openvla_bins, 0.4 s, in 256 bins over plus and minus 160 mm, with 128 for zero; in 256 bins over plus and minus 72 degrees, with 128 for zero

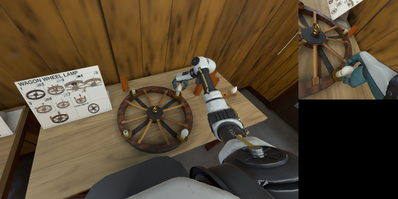R 198 -77 811, 0 60 80, -93 -29 21, 30, tips 15 22 125, 24 68 126, 7 66 126, -10 40 66, -22 40 60. Base. Camera 1503, 0 -62 -78

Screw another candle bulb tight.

129 128 128 127 171 186 31 129 139 125 127 123 127 127 125 126 128 128 125 129 128 125 128 128 128
